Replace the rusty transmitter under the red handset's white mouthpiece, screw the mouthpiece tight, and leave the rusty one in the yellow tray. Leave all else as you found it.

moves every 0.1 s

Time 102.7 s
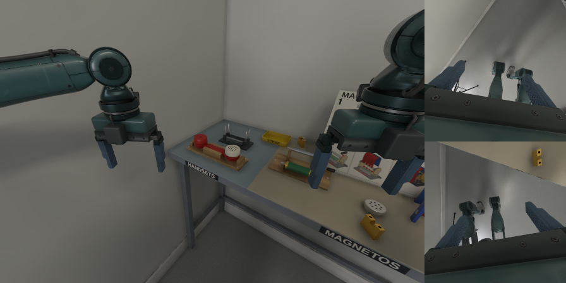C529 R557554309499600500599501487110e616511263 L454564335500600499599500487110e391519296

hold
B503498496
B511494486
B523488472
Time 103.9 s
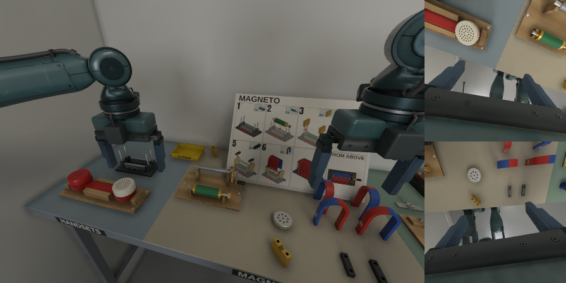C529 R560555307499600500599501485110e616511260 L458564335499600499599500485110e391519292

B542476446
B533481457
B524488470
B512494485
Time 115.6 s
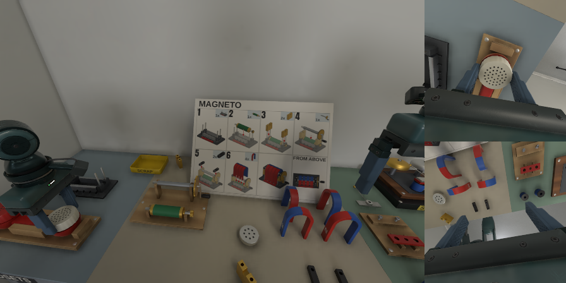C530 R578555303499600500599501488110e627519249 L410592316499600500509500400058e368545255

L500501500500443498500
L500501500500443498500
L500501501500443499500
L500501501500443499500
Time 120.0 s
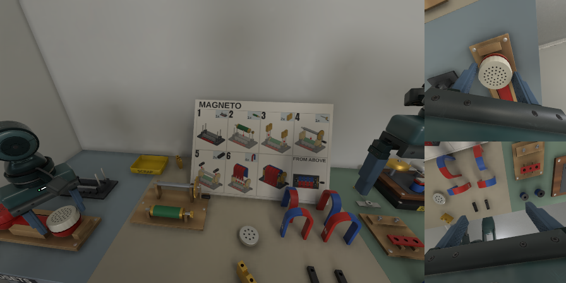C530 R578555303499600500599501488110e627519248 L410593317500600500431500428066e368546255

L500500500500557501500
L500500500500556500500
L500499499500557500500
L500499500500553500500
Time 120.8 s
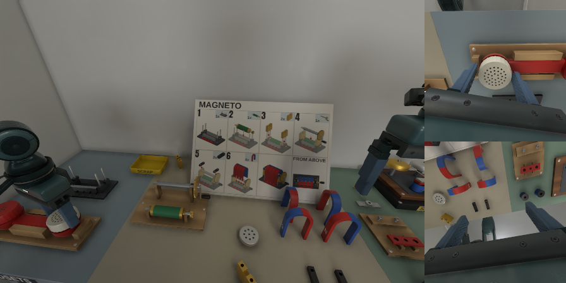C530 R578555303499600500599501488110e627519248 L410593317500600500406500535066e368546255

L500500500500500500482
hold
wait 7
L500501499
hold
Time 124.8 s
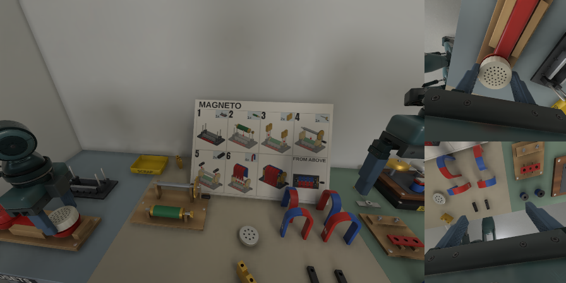C530 R578555303499600500599501488110e627519248 L410592316500600500484500599058e368546254

L500501500500453500510
L500501500500471500508
L500501500500489500500
hold
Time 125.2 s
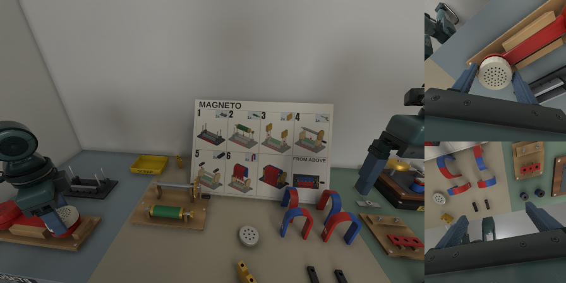C530 R578555303499600500599501488110e627519248 L410592316500600500442500582066e368546254

L501500501500503500500
L500500501500517500500
L500500500500533500500
L500500500500546500500
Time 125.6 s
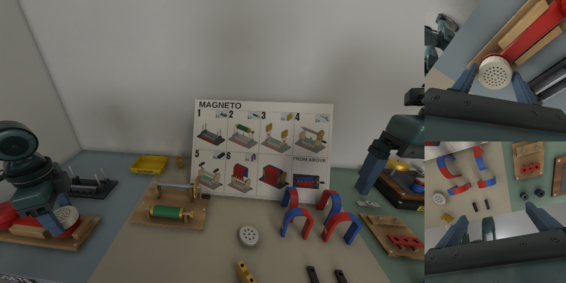C530 R578555303499600500599501488110e627519248 L410592316500600500464500593066e368547254

L500500500500553500500
L500500500501556501500
L500500500501558501500
L500500500500558501500
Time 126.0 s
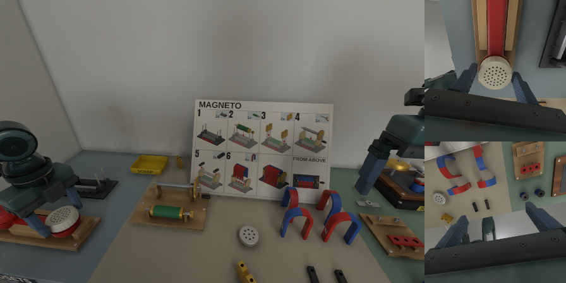C530 R578555303499600500599501488110e627519248 L410592316500600501541500591066e368546254

L500500500500557500500
L500500500500557500500
L500499500500557501500
L500500500500558501500
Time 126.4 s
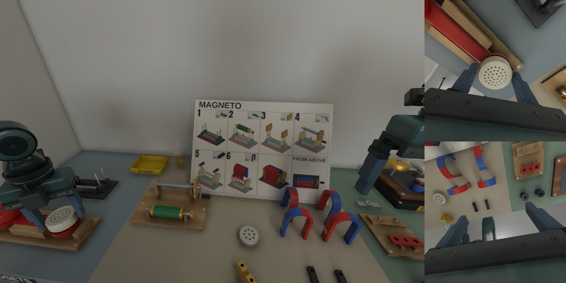C530 R578555303499600500599501488110e627519248 L410592316500600500595500531066e368547254

L500500500500558501500
L500500500500557501500
L500500500500558500500
L500500500500558500500
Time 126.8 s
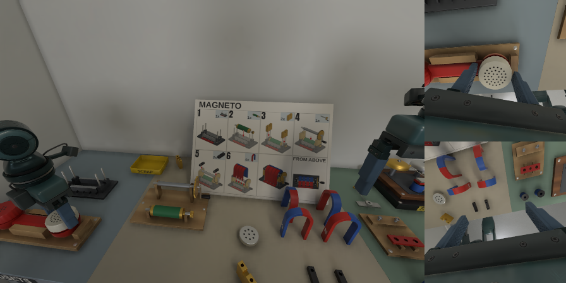C530 R578555303499600500599501488110e627519248 L410592316500600500587500450066e368547255

L500500500500557501500
L500500500501557501500
L500500500501558500500
L500500500500557500500
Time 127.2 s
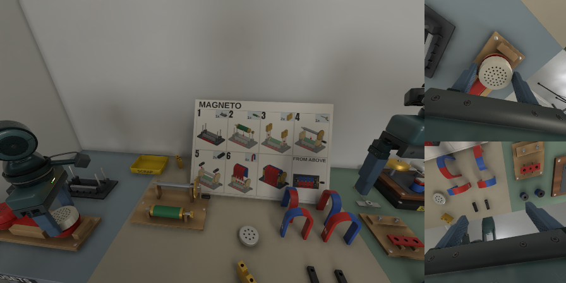C530 R578555303499600500599501488110e627519248 L410592316500600500522500402066e368547254

L500500500500557501500
L500500500500557501500
L500500499500556501500e499497499
L500500500500551500500
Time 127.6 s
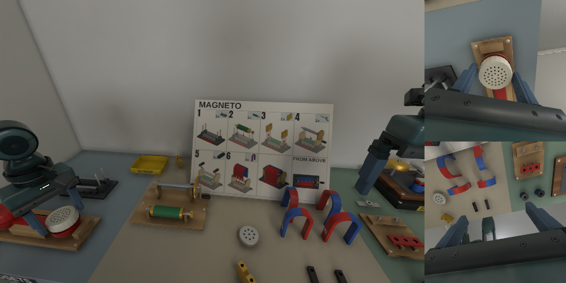C530 R578555303499600500599501488110e627519248 L410592316500600500443499418066e368547255

L500500500501542500500
L500500500500525500500
hold
hold
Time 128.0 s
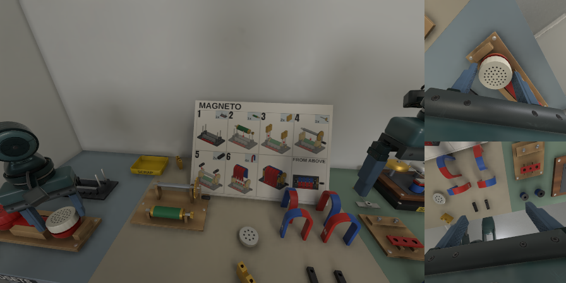C530 R578556303499600500599501488110e627520248 L410593316500600500415500447066e368547255

L500500500500499500482
hold
hold
hold
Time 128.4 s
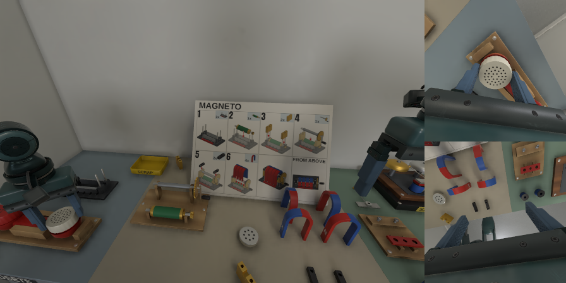C530 R578556303499600500599501488110e627520248 L410593316500600500415500447058e368547255

hold
hold
L500501500500484500500
L500501500500466500500
L500501500500453500500
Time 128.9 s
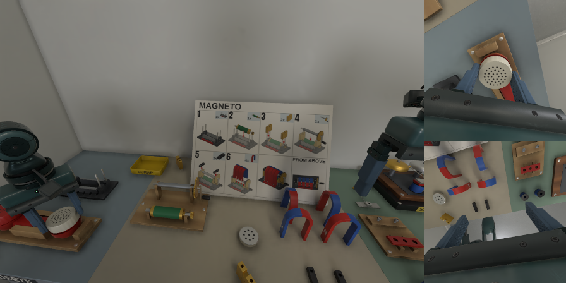C530 R578556303499600500599501488110e627520248 L410593316500600500436500423058e368547255

L500501500500447500500
L500501500500443499500
L500501500500442499500
L500501500500442499500
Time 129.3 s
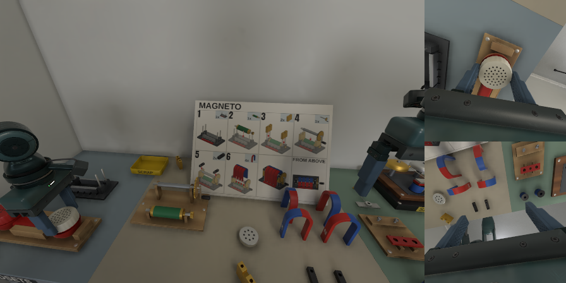C530 R578556303499600500599501488110e627520248 L410593316500600500513500401058e368547254

L500501500500443499500
L500501500500443499500
L500501500500443499500
L500501500499442499500
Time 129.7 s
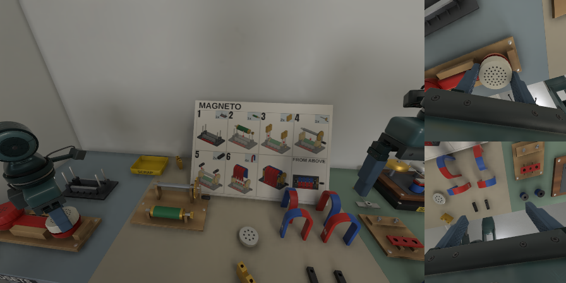C530 R578556303499600500599501488110e627520248 L410593316499600500582501443058e368547254

L500501500500443499500
L500501500500443499500
L500501500500442498500
L500501500500442498500
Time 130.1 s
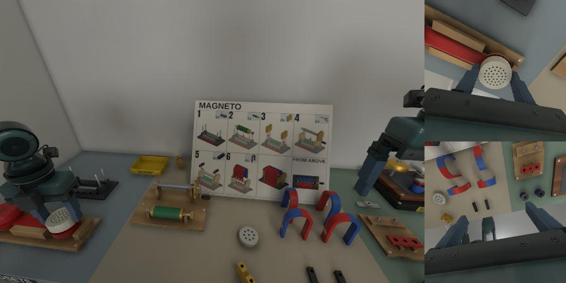C530 R578556303499600500599501488110e627520248 L410593316499600500597501522058e368547255

L500501500500443498500
L500501500500443498500
L500501500500443498500
L500501500500443499500
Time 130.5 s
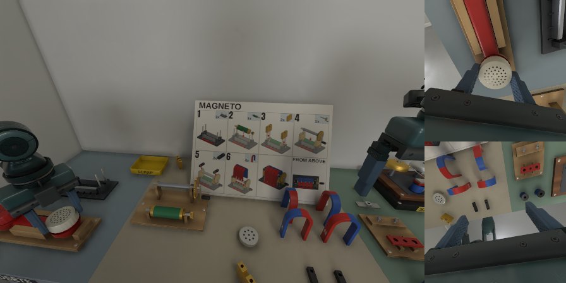C530 R578556303499600500599501488110e627520248 L410593316500600500549500587058e368547254

L500501500500442499500
L500501500500443499500
L500501500500444499500
L500501500500450499500
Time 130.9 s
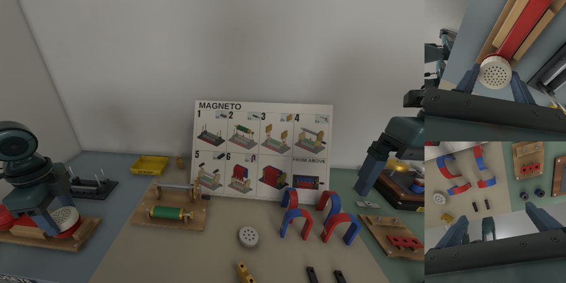C530 R578556303499600500599501488110e627520248 L410593316500600500470500595058e368547254

L500501500500458500500
L501499501500475500500
L501497501500490500500
L500494500
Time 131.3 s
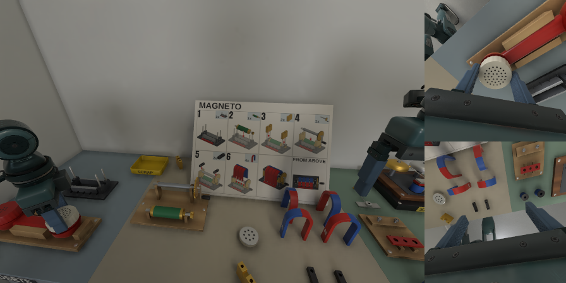C530 R578556303499600500599501488110e627520248 L410592316500600500443500582058e368548255

L500492500
hold
L500498500
hold
hold
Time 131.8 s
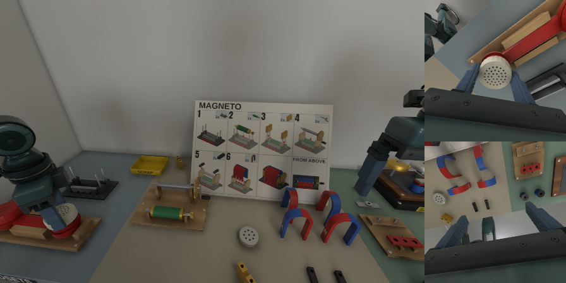C530 R578556303499600500599501488110e627520248 L410590316500600500443500582058e368548255

L503494499500504500500
L509489497500509500500
L522492492500523500500e501505509
L533498488500536500500
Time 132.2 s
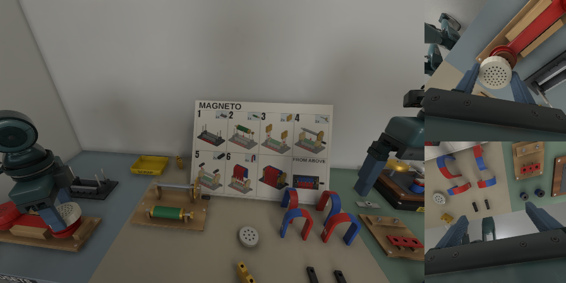C530 R578556303499600500599501488110e627520248 L416587314500600500464500593058e369549257

L540502485500543500500
L540504485500545500500
L536507486500545500500
L532512488500545500500
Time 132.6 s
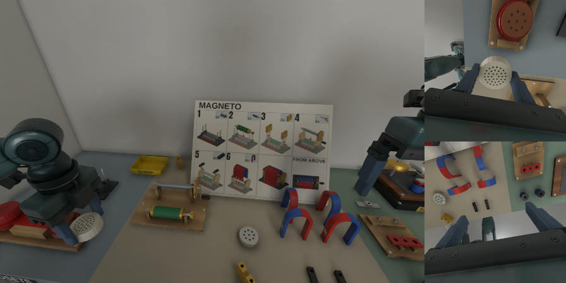C530 R578556303499600500599501488110e627519248 L432589308500600500529500596058e372555266

L527519490500546500500
L520524493500544500500
L512526495500538500500
L506524498500530500500
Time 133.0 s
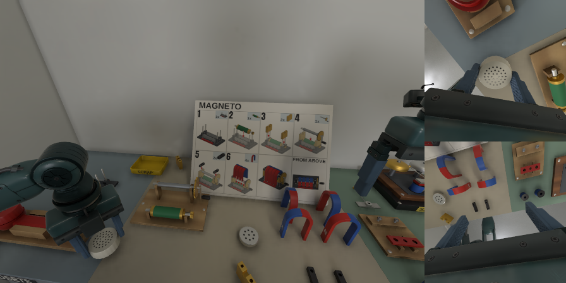C530 R578556303499600500599501488110e627519248 L439599305500600500578500563058e375562271

L503519499500518500500
L501514500500508500514
L500507500
hold
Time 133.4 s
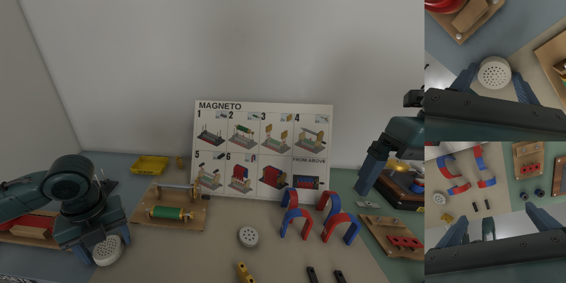C530 R578556303499600500599501488110e627519248 L440604305500600500585500553072e375563270

hold
L500500500
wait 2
L500491500
L499481500500501500500
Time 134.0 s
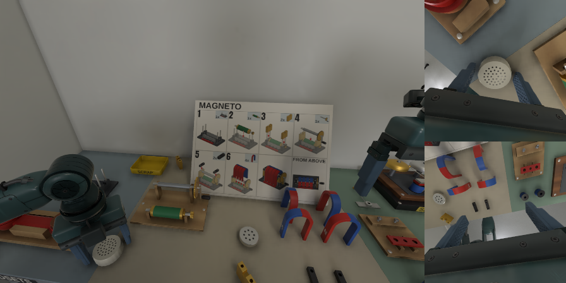C530 R578556303499600500599501488110e627520248 L440603305500600500584500554072e375563270

L497471501502507501500
L494464503505514502500
L484462507507520503500
L473465512508524504492
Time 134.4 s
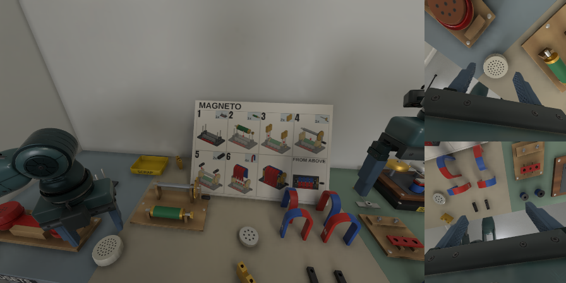C530 R578556303499600500599501488110e627520248 L436589307498600506593499537072e375558270

L462476515509523503500
L456487517509522502500
L455496517508523501500
L459501517508523501500
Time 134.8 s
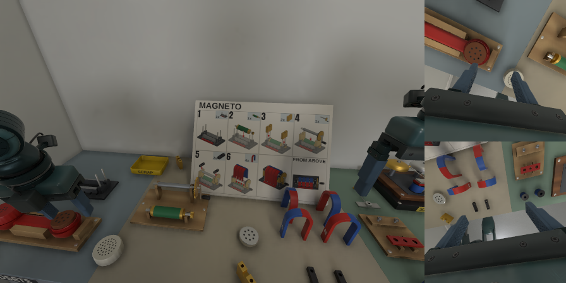C530 R578556303499600500599501488110e627520248 L420582313500598519600499505064e368543251

L467505513507516501500
L479507508504508501500
L490505504501503500500
L497502501
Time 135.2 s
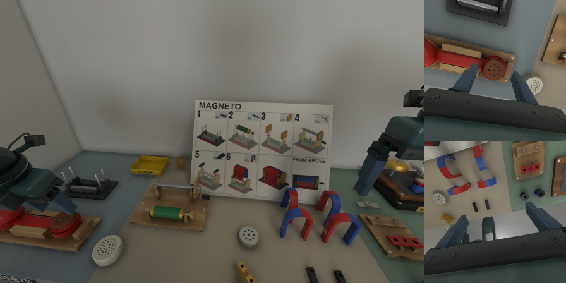C530 R578556303499600500599501488110e627520248 L410584317503597524599500489064e367534241

hold
hold
Re499505501 L501508500e500507500
L501517500e500507500
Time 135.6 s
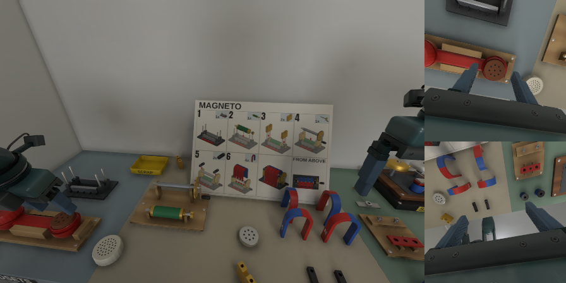C530 R578556303499600500599501488110e627520249 L410585317503597525599500489064e367534241

L501519500
L500515500
L500510500
hold
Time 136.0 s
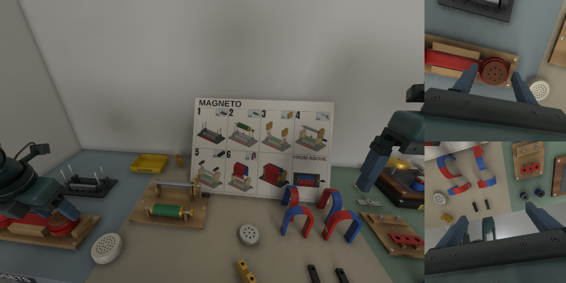C529 R577558307499600500599501489110e626523252 L409594320503597524599500489064e367537244

hold
L500500500500500500460
L500500500500500500460
L500500500500500500460
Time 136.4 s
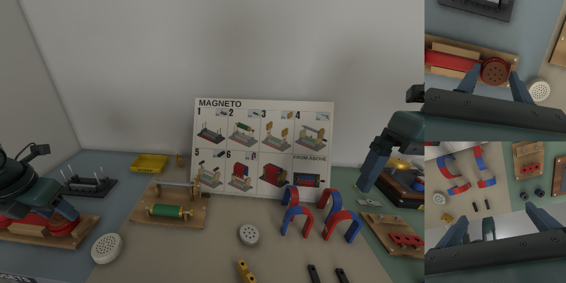C529 R577558307499600500599501489110e626523252 L409594320503597524599500489051e367538244

L500500500500500500460
L500500500500500500490
L500500500500500500490
L500500500500500500490
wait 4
L500490500
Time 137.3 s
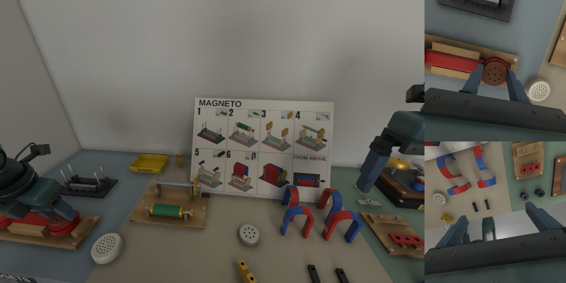C529 R577558307499600500599501488110e626523252 L409594320503597524599500489045e367538244

L501479501
L503468507
L507463516
L512468529
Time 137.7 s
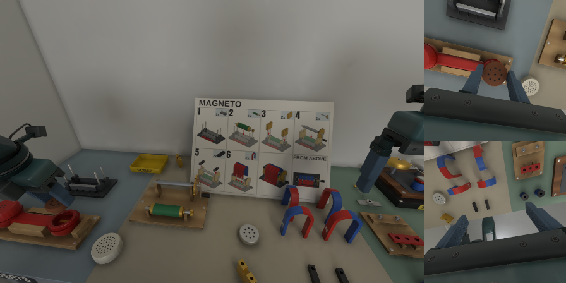C529 R577558307499600500599501488110e626523253 L410582324503597525599500489045e366543250

L516478539500499500500e516553569
L519489545
L522494548e529521560
L523499549e528504550
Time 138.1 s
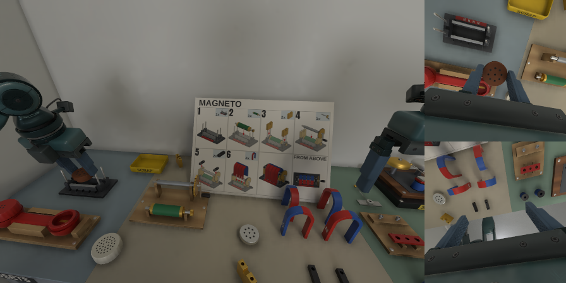C529 R577558307499600500599501489110e626523252 L418576341503597524599499490045e375560277

L522500550e526492542
L521500550501499500500e527491538
L520500550
L520501550
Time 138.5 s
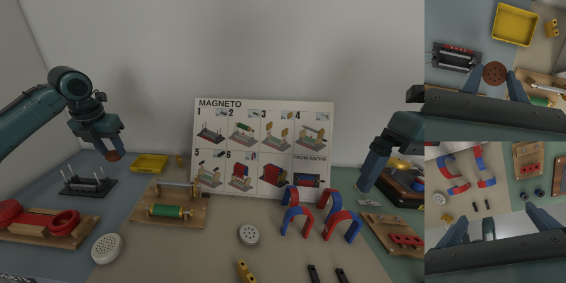C529 R577558307499600500599501488110e626523252 L426576362503597524600499491045e387558295

L520504550
L520511548
L518520544501499501500
L514532535
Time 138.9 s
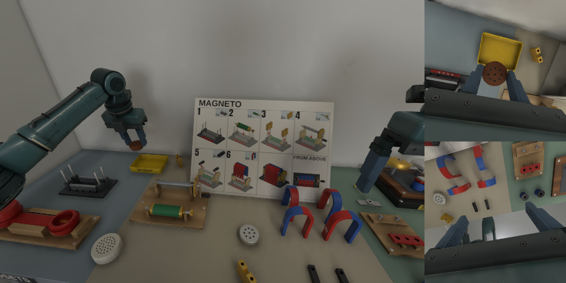C529 R577558307499600500599501489110e626523252 L435580382502597523600500491045e403557307

L509539525
L504537513
L501528506
L500516502
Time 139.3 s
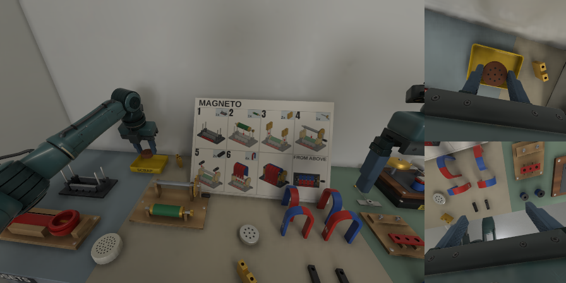C529 R577558307499600500599501489110e626523252 L438594388502597524600500492045e408562309

L499506500
hold
hold
L500510500
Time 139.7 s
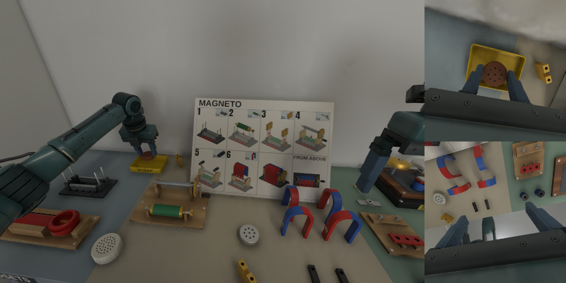C529 R577558307499600500599501489110e626523252 L437595389502597524600500492045e408562309

L500519500
L500520500
L500514500500500500511
L500507500
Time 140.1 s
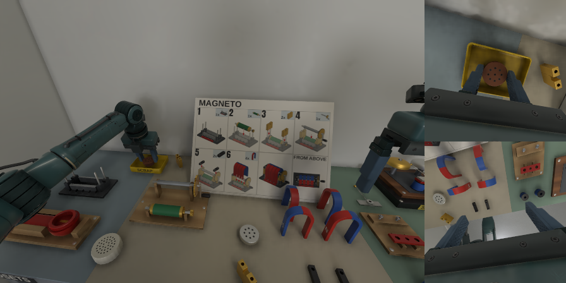C529 R577558307499600500599501488110e626523252 L437602389502597524600500492048e407566308

hold
hold
L500500500
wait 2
L500490500
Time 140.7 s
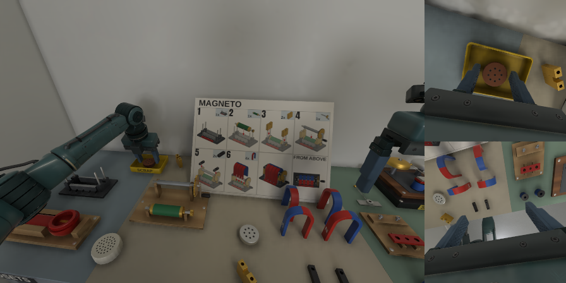C529 R577558307499600500599501488110e626523252 L437603389502597524600500492056e407566308

L501478499500501500500
L504465497499506500500e501482504
L509457493498511500508e502477505
L518457485497514501500
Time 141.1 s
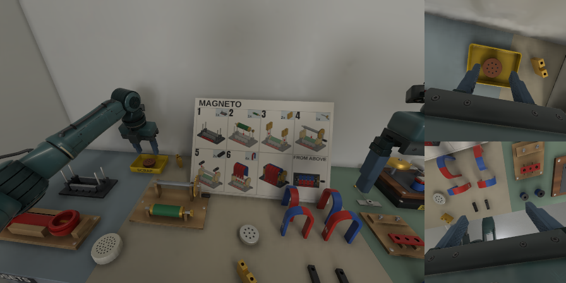C529 R577558307499600500599501489110e626523252 L439590387504597523599500484056e408560310

L527464476496515501500
L535477470496514501500
L539488467497513501500e502497501
L542497465497513501500e501495501
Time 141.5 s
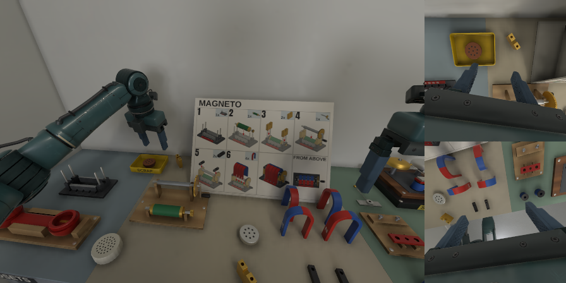C529 R577558307499600500599501489110e626523252 L453579376507598517593500464064e409556311

L542500463497512501500e500489501
L542501464497511501500e504487503
L542500464497511501500e507487504
L542501464497512501500e510488505
